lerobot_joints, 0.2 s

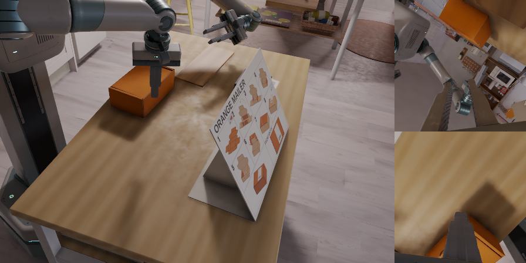R joints 112 0 -108 80 -56 76 -65, 559 123 150, -13 5 -99, -67 -74 5, 0. L joints 90 74 -120 62 7 111 -76, 475 506 168, -11 -99 4, 75 -11 -66, 30. Torso joints 662. Base. Camera 1172 -490 768, -44 60 -67, 78 63 6
{"right_j1.pos": 112.0, "right_j2.pos": -0.4, "right_j3.pos": -107.9, "right_j4.pos": 80.3, "right_j5.pos": -56.2, "right_j6.pos": 76.3, "right_j7.pos": -65.1, "right_grip.pos": 0, "left_j1.pos": 90.4, "left_j2.pos": 74.3, "left_j3.pos": -120.2, "left_j4.pos": 61.8, "left_j5.pos": 7.1, "left_j6.pos": 110.9, "left_j7.pos": -76.1, "left_grip.pos": 23, "t1.pos": 662.3, "forward.pos": 0.0, "left.pos": 0.0, "turn_left.pos": 0.0}

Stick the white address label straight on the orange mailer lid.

{"right_j1.pos": 112.1, "right_j2.pos": -0.3, "right_j3.pos": -107.9, "right_j4.pos": 80.4, "right_j5.pos": -56.2, "right_j6.pos": 76.3, "right_j7.pos": -65.0, "right_grip.pos": 0, "left_j1.pos": 89.1, "left_j2.pos": 76.4, "left_j3.pos": -120.7, "left_j4.pos": 58.9, "left_j5.pos": 12.5, "left_j6.pos": 107.4, "left_j7.pos": -67.3, "left_grip.pos": 23, "t1.pos": 662.3, "forward.pos": -0.1, "left.pos": -0.1, "turn_left.pos": 0.0}
